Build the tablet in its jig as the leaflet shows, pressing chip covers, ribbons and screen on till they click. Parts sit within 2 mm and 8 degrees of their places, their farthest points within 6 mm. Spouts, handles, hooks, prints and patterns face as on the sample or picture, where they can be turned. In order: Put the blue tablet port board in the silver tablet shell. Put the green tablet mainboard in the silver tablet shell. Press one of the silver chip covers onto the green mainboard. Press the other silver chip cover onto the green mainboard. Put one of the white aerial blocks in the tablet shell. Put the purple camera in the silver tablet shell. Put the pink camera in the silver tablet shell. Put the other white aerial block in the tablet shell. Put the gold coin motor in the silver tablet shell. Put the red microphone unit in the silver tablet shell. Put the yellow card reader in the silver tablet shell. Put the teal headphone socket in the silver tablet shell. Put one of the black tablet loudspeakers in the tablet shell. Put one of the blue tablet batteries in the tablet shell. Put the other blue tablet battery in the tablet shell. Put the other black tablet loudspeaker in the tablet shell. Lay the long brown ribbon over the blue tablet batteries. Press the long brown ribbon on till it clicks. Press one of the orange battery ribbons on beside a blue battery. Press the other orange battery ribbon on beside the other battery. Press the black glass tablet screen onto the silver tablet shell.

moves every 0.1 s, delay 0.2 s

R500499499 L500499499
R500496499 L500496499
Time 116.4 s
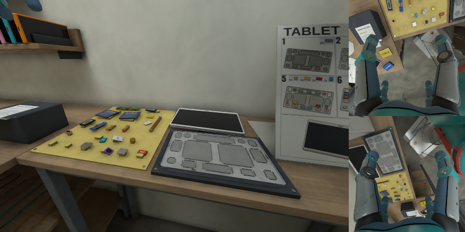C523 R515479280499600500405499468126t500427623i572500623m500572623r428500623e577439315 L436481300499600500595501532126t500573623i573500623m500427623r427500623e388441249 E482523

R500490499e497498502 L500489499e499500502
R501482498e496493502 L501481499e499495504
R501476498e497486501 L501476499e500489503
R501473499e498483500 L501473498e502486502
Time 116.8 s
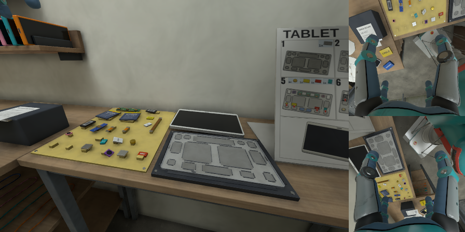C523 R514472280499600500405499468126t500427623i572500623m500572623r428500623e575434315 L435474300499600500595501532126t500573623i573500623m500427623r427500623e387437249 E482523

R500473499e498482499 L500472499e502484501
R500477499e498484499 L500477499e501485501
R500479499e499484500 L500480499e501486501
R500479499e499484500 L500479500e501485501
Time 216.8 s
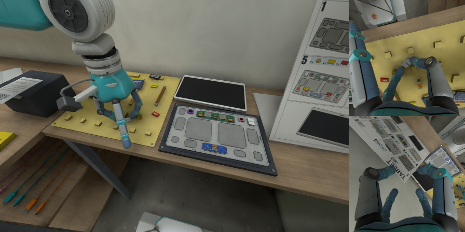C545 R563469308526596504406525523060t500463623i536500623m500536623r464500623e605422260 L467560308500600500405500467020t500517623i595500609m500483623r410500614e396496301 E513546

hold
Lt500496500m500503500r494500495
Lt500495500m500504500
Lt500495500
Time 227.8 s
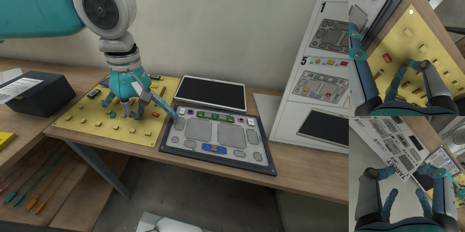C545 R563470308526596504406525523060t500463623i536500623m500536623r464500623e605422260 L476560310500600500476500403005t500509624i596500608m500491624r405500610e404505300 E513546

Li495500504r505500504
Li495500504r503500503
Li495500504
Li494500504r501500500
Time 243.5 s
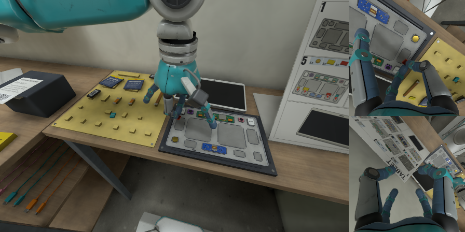C545 R563469308526596504406525523060t500463623i536500623m500536623r464500623e605422260 L503554303500600500454500411000t500506622i586500616m500493622r414500616e431504306 E513546

L542499473501490500500e543502488
L540501474501491499500e541500486
L536504476500492499500
L524508484500495500500
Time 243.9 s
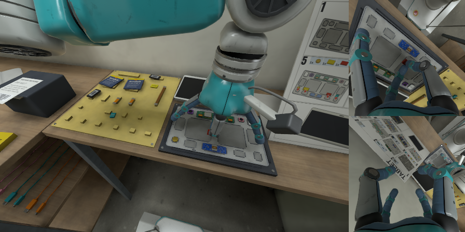C545 R563469308526596504406525523060t500463623i536500623m500536623r464500623e605422260 L522554291499600501467500405000t500506622i586500616m500493622r414500616e451506301 E513546

L512511491500497500500
L504507497
L501502499
hold
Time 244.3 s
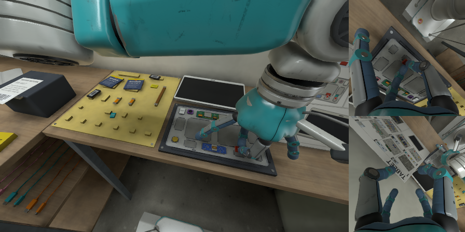C545 R563470308526596504406525523060t500463623i536500623m500536623r464500623e605422260 L533558284500600501476501403000t500506622i586500616m500493622r414500616e462508295 E513546

hold
L499500499
L499501499
L500501499
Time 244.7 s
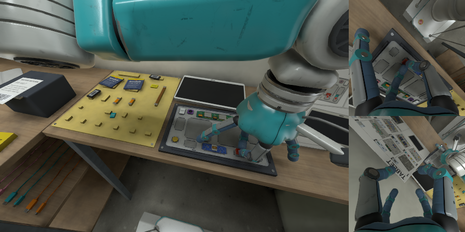C545 R563470308526596504406525523060t500463623i536500623m500536623r464500623e605422260 L533559284500600501476501403000t500506622i586500616m500493622r414500616e462508295 E513546

L500501500
hold
hold
L500499499
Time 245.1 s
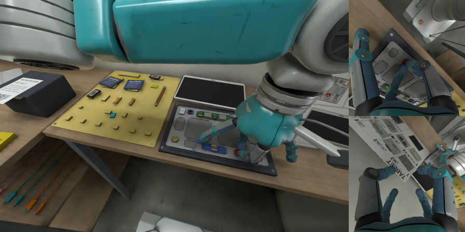C545 R563470308526596504406525523060t500463623i536500623m500536623r464500623e605422260 L533560284500600501476501403000t500506622i586500616m500493622r414500616e462508294 E513546

hold
Lt500499499r499500500
Lt500501500i503500498m500500499r497500498
Lt500504500i507500495m500496500r493500495
Lt500506501i509500493m500494501r492500493
Lt500506501i508500494m500494502r491500493
hold
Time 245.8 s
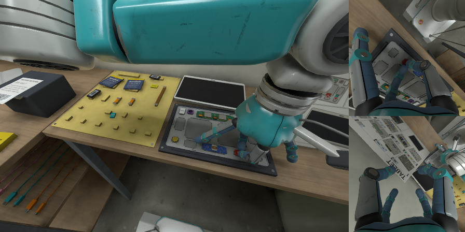C545 R563470308526596504406525523060t500463623i536500623m500536623r464500623e605422260 L533560284500600501476501403001t500508622i588500615m500493622r412500615e462509294 E513546

Lr497500497
Lr498500498
Lm500499500r499500499
hold
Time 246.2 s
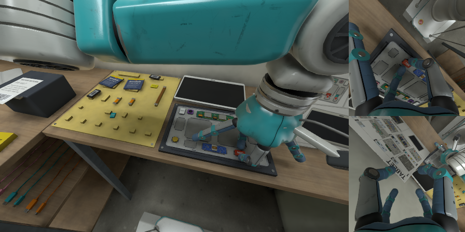C545 R563470308526596504406525523060t500463623i536500623m500536623r464500623e605422260 L533560284500600501476501403012t500513623i596500609m500488623r405500609e462509294 E513546

hold
L497491503
L493484508t500499500m500502500
L483485520m500501500
L474491532
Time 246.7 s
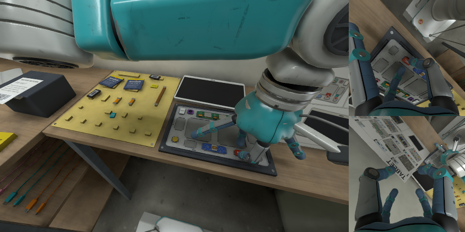C545 R563470308526596504406525523060t500463623i536500623m500536623r464500623e605422260 L533557285500600501476501403013t500513623i596500609m500487623r404500608e462508295 E513546

L469496538t500499500
L468498539500500499500
L468498539
L467498540
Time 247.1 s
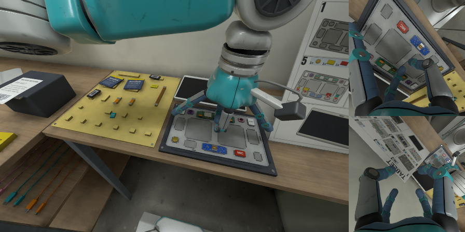C545 R563470308526596504406525523060t500463623i536500623m500536623r464500623e605422260 L521554299500600501476501403011t500512623i596500609m500488623r404500608e451506301 E513546

L467499540
L467499541500499500500
L467499540e473489507
L468499540
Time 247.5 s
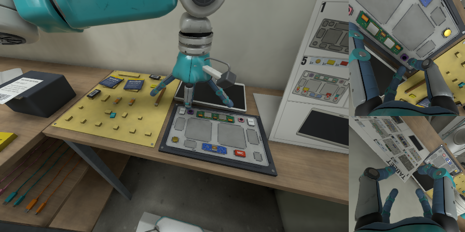C545 R563470308526596504406525523060t500463623i536500623m500536623r464500623e605422260 L507554317501600501476501403011t500512623i596500609m500488623r404500608e436504305 E513546

L468498540
L468499540
L468501538
L472503534
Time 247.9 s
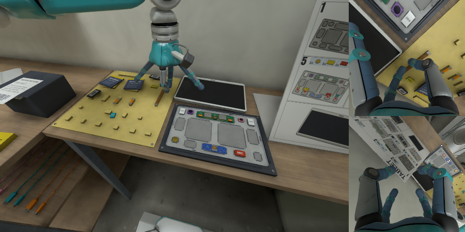C545 R563470308526596504406525523060t500463623i536500623m500536623r464500623e605422260 L492554335501600500477501403011t500512623i596500609m500488623r404500608e426500308 E513546

L481508524
L490511512
L496508504
hold
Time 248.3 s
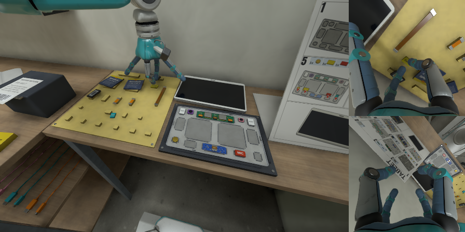C545 R563470308526596504406525523060t500463623i536500623m500536623r464500623e605422260 L482557348501600500477501403011t500512623i596500609m500488623r404500608e421498308 E513546

hold
hold
L500502499
L500505499
L500505498
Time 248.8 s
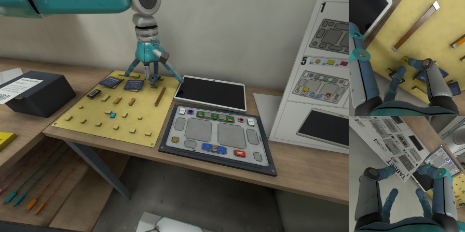C545 R563470308526596504406525523060t500463623i536500623m500536623r464500623e605422260 L482559349501600501477501403011t500512623i596500609m500488623r404500608e421498308 E513546

L499503499
L499501499
L500499499
Lt500499500m500502499
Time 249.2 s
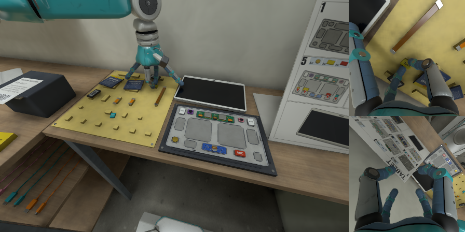C545 R563470308526596504406525523060t500463623i536500623m500536623r464500623e605422260 L481561349501600501477501403011t500512623i596500609m500488623r404500608e422499308 E513546

Lt500497499i499500501m500505498r502500502
Li498500502r504500504
Li497500502r505500504
Li497500502r503500502
hold
Li497500503r502500502
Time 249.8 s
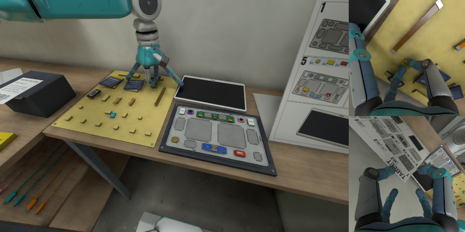C545 R563470308526596504406525523060t500463623i536500623m500536623r464500623e605422260 L481561349501600501477501403005t500510622i594500610m500491622r407500611e422499308 E513546

hold
hold
L500492499i499500500r500500499
L501484497i501500499
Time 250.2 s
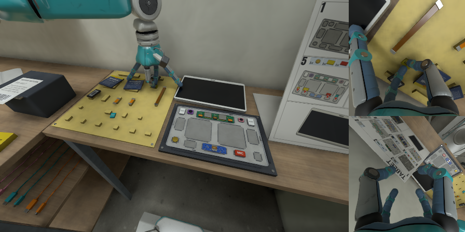C545 R563470308526596504406525523060t500463623i536500623m500536623r464500623e605422260 L481561349501600501477501403004t500509622i591500613m500492622r409500613e422499308 E513546

L506480486
L511482473
L516488462
L520495456e502506498
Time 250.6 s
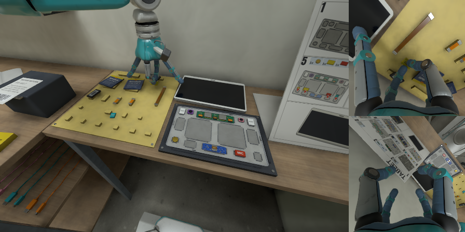C545 R563470308526596504406525523060t500463623i536500623m500536623r464500623e605422260 L483555345501600501477501403004t500509622i589500615m500492622r412500615e420498308 E513546

L522498452
L521498452
L521499453
L521499453
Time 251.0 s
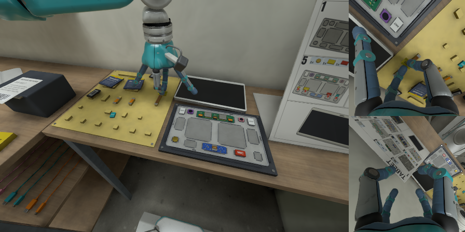C545 R563469308526596504406525523060t500463623i536500623m500536623r464500623e605422260 L492553325501600501477501403004t500509622i589500615m500492622r412500615e421500307 E513546

L520499453
L520499454
L519501456
L518504460
